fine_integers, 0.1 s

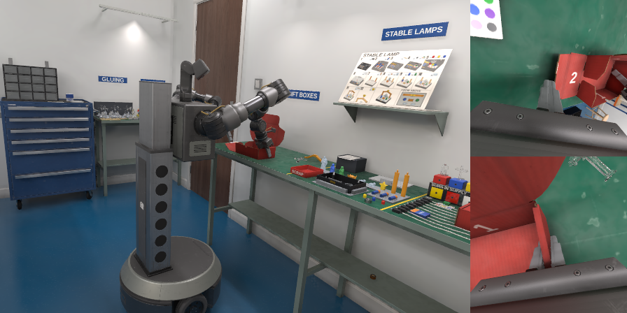R 568 -95 24, 50 1 -86, 2 -100 0, 9. L 541 272 53, 12 -50 -86, -6 -87 50, 0. Base. Camera -667 -1408 418, 58 78 -23, 81 -58 7
56805,-9523,2388,-30256,-243,-8187,942,54141,27177,5313,26123,-314,1815,0,0,0,0

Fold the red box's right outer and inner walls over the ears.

57254,-9694,1858,-30171,-175,-8614,857,54284,27160,5213,26127,-307,1791,23,9,0,0
